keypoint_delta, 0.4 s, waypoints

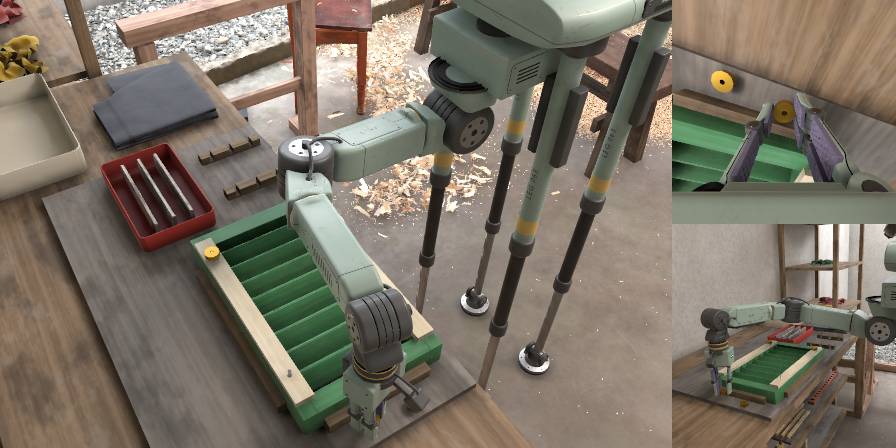R 51 916 500, 0 100 0, -62 0 -78, 25. Base. Camera 981, 0 71 71, 100 0 0

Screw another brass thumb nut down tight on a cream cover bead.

R490440510472500485528500515 B500500500
